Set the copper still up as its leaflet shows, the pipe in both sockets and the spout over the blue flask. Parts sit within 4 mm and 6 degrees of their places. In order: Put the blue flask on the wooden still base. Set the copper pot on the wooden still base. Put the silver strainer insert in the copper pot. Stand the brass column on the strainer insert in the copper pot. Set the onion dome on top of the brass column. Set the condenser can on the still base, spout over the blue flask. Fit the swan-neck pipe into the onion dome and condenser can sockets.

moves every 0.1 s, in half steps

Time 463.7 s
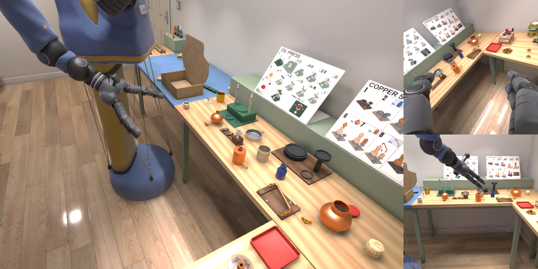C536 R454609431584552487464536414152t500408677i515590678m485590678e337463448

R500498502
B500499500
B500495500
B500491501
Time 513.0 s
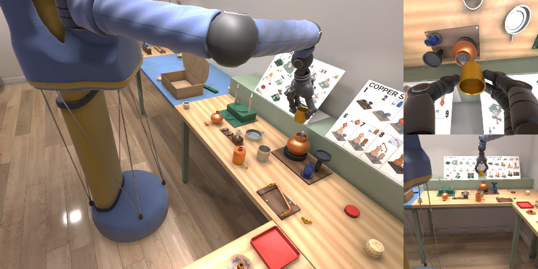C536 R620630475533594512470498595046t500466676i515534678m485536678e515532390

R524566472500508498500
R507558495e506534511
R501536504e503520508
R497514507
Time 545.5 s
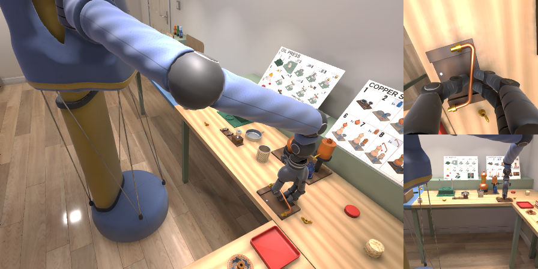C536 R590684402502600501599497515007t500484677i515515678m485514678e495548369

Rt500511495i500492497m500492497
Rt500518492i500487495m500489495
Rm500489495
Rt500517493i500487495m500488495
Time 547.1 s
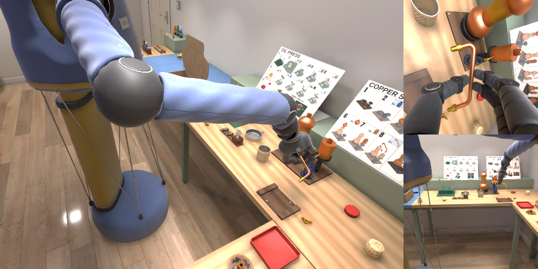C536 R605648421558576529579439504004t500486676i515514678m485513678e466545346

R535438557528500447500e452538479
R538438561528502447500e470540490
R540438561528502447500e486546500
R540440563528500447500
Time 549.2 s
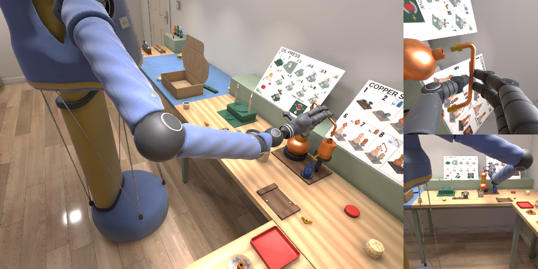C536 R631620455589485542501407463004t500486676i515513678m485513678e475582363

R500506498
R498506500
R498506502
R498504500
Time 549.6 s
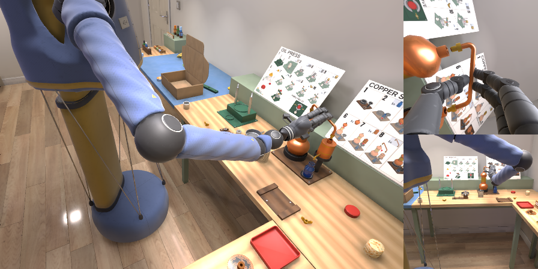C536 R632622455589485542501407463004t500486676i515513678m485513678e475583363

R498504500
R498506502e507504507
R498506502
R498506502
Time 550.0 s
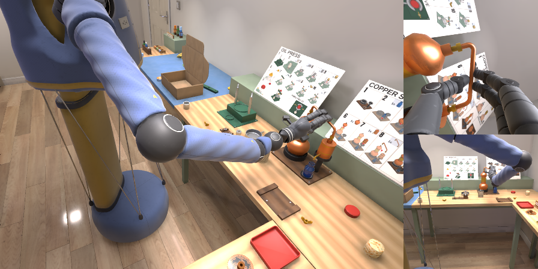C536 R632624455589484542501407463004t500486676i515513678m485513678e476584364

R496506503
R496506503
R498506502m500487494
R498506502
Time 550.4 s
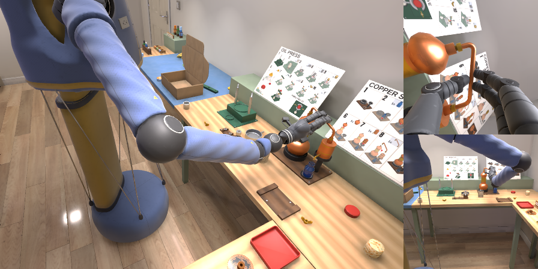C536 R632626455589484542501407463004t500486676i515514678m485513678e476585364

R498508502
R498506502
R498496502
hold
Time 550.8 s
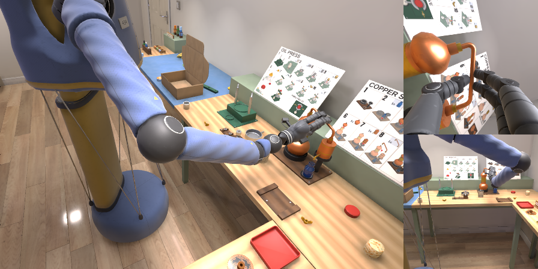C536 R632627455589484542501407463004t500487676i515514678m485514678e476585365

R498496500
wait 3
Rt500512494i500489495m500489495
Rt500505498i500496498m500496498
Rt500499500i500501500m500501500
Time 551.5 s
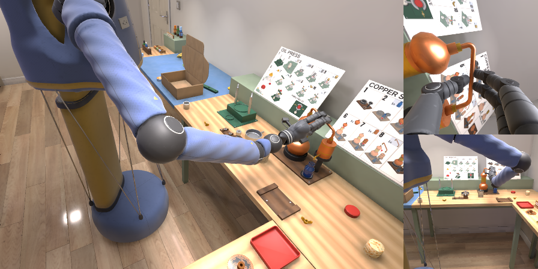C536 R632627455589484542501407463005t500487676i515514678m485514678e476585365

Rt500498500i500502500m500502500
Rt500497500i500503500m500503500
Rt500496500i500504500m500504500
hold
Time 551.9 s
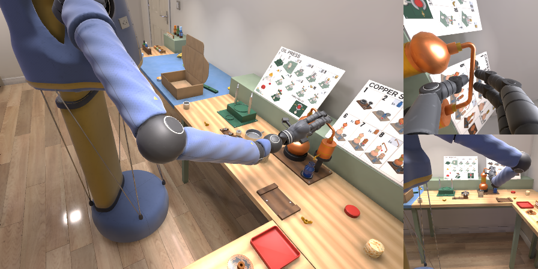C536 R632627455589485542501407463011t500483676i515517678m485517678e476585365

Rt500497500m500502500
R496496503t500496500i500502500m500502500
R486498498t500495500i500504500m500504500
R472500490t500497500i500503500m500503500
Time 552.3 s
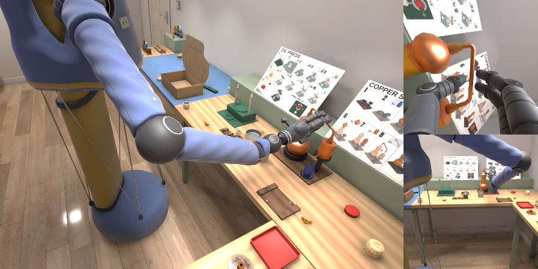C536 R630627454589485542501407463021t500478677i515521678m485521678e475585364

R455498481t500490500i500510500m500510500
R439494471t500486500i500514500m500514500
R428484467e453480459
R428478467e453472457
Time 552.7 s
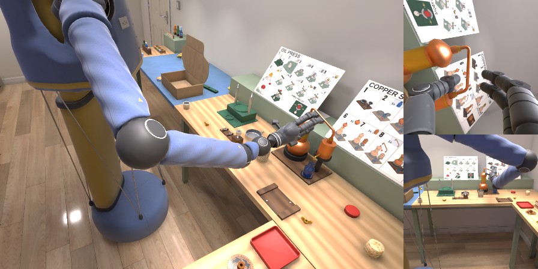C536 R617626448590485542501407463047t500465677i515534678m485533678e466582357

R444478476
R461482486
R479486495
hold
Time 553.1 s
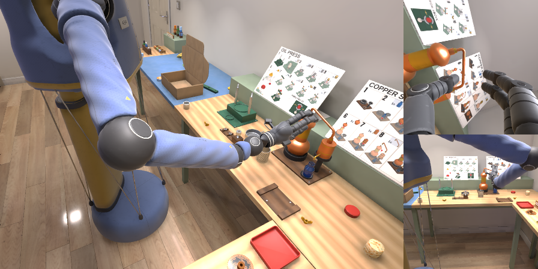C536 R610623445589485542501407463050t500463677i515536678m485535678e460578351

hold
hold
hold
hold
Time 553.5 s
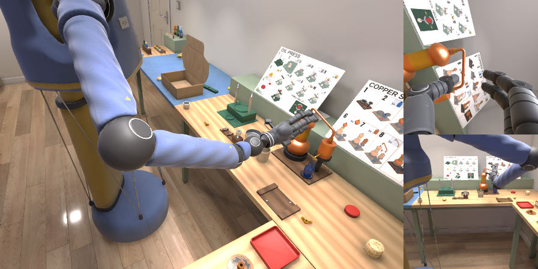C536 R610623445589485542501407463050t500463677i515536678m485535678e459578351

hold
hold
hold
hold
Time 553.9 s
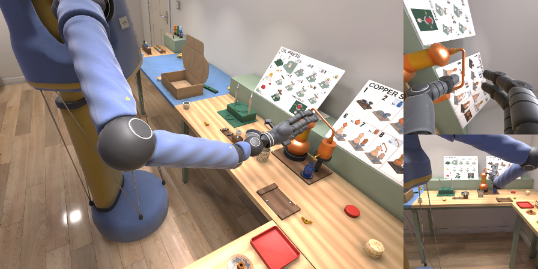C536 R610623445589485542501407463050t500463677i515536678m485535678e459578351

done
